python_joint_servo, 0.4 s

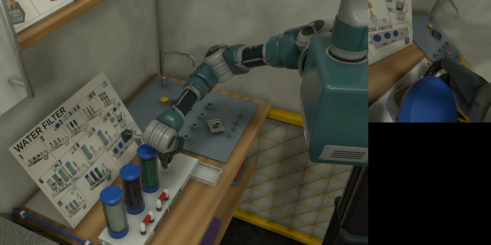R joints 57 32 -86 98 47 -115 159, 459 -154 81, 0 0 -100, -7 -100 0, 25, tips 14 27 124, 24 68 125, 5 66 125, -9 40 57, -21 41 51. Torso joints 852. Base. Camera 283 708 962, 10 -76 -64, -99 -12 -2
arm.servo_j([0.987, 0.564, -1.493, 1.709, 0.829, -2.014, 2.774])
arm.gripper.move(0.025)
arm.move_thumb(0.014, 0.027, 0.124)
arm.move_index(0.024, 0.068, 0.125)
arm.move_middle(0.005, 0.066, 0.125)
arm.move_ring(-0.009, 0.040, 0.057)
arm.move_little(-0.021, 0.041, 0.051)
torso.move(0.852)
base.move(0.000, 0.000, 0.000)

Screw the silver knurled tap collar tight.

arm.servo_j([0.990, 0.562, -1.497, 1.703, 0.823, -2.006, 2.759])
arm.gripper.move(0.012)
arm.move_thumb(0.015, 0.028, 0.124)
arm.move_index(0.024, 0.067, 0.125)
arm.move_middle(0.005, 0.065, 0.124)
arm.move_ring(-0.010, 0.041, 0.056)
arm.move_little(-0.021, 0.042, 0.051)
